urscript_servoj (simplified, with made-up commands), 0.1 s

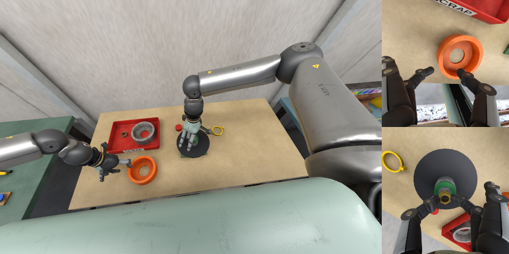R joints 93 20 -109 106 -73 -2 34, 462 -65 157, 1 -1 -100, -78 63 -1, 18, tips 0 -19 144, 23 82 144, 0 16 146, -23 88 141. L joints 94 76 -124 129 -54 -11 -123, 346 294 113, 3 -21 -98, 17 -96 22, 45, tips 0 32 145, 23 -99 132, 0 -31 146, -23 -103 129. Torso joints 851. Base. Head -7 56. Camera 125 -8 745, 55 -7 -83, -13 -99 0
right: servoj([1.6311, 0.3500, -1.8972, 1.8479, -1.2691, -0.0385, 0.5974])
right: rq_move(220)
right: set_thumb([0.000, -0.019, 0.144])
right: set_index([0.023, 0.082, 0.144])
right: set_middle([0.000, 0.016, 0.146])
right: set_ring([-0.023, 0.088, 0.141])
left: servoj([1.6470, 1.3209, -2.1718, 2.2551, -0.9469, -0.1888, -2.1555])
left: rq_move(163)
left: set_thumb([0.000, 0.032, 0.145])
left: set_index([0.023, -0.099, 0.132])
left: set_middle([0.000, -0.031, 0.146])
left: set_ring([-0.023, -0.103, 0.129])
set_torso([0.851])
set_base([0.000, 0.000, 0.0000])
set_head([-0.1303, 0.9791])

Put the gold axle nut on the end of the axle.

right: servoj([1.6302, 0.3467, -1.8976, 1.8480, -1.2685, -0.0387, 0.5969])
right: rq_move(250)
right: set_thumb([0.000, -0.004, 0.138])
right: set_index([0.023, 0.081, 0.144])
right: set_middle([0.000, -0.006, 0.136])
right: set_ring([-0.023, 0.088, 0.140])
left: servoj([1.6472, 1.3218, -2.1717, 2.2554, -0.9471, -0.1884, -2.1562])
left: rq_move(162)
left: set_thumb([0.000, 0.033, 0.145])
left: set_index([0.023, -0.103, 0.128])
left: set_ring([-0.023, -0.102, 0.129])
set_base([0.000, 0.000, -0.0002])
set_head([-0.1317, 0.9774])
